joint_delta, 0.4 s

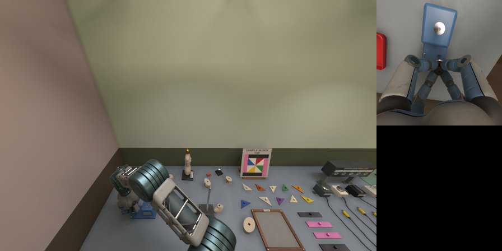R joints -49 -16 51 81 0 48 -89, 366 544 92, 0 0 -100, -90 44 0, 15, tips 0 -17 156, 17 0 156, 0 17 156, -17 0 156. Torso joints 573. Base. Camera 30 176 868, 85 11 -51, 13 -99 0

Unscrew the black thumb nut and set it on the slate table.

R542441505487507507013485t500527483i462500471m500462471r539500470
